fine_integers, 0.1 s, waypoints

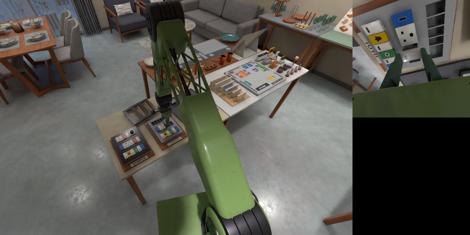R 765 120 81, 0 -1 -100, 92 39 -1, 44. Head -11 49. Camera 17 181 987, 65 -12 -75, -18 -98 0
76524,12000,8144,17297,26218,-114,4354,-1836,8538

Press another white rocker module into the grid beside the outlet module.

76484,12001,7688,17293,26220,-105,3776,-1998,8532
